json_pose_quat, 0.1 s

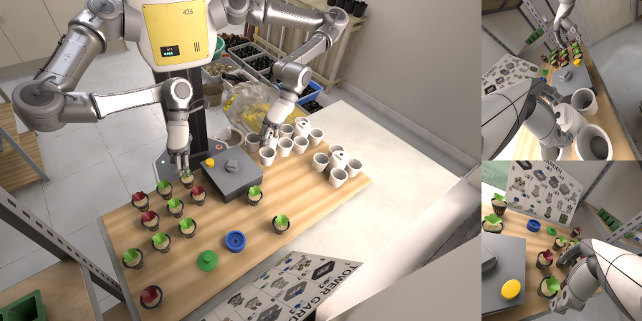R 529 -108 139, 0 1 -100, 92 -40 0, 74, tips 11 5 134, 26 96 136, 7 96 135, -11 43 71. L 507 215 133, 0 0 -100, -54 84 0, 55, tips 13 -14 134, 25 -86 135, 6 -86 136, -11 -44 65. Camera 1094 -166 795, -59 27 -76, 38 92 3
{"right": {"position": [0.529, -0.108, 0.139], "rotation": [0.003, -0.837, -0.548, -0.003], "gripper": 0.074, "thumb": [0.011, 0.005, 0.134], "index": [0.026, 0.096, 0.136], "middle": [0.007, 0.096, 0.135], "ring": [-0.011, 0.043, 0.071]}, "left": {"position": [0.507, 0.215, 0.133], "rotation": [0.001, -0.282, 0.959, -0.001], "gripper": 0.055, "thumb": [0.013, -0.014, 0.134], "index": [0.025, -0.086, 0.135], "middle": [0.006, -0.086, 0.136], "ring": [-0.011, -0.044, 0.065]}}

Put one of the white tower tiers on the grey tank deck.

{"right": {"position": [0.530, -0.116, 0.126], "rotation": [0.002, -0.852, -0.523, -0.002], "gripper": 0.075, "thumb": [0.011, 0.006, 0.134], "middle": [0.007, 0.097, 0.135], "ring": [-0.011, 0.044, 0.071]}, "left": {"position": [0.516, 0.186, 0.173], "rotation": [0.001, -0.282, 0.960, -0.001], "gripper": 0.041, "thumb": [0.013, -0.027, 0.133], "index": [0.025, -0.080, 0.135], "middle": [0.006, -0.081, 0.135], "ring": [-0.011, -0.045, 0.063]}}
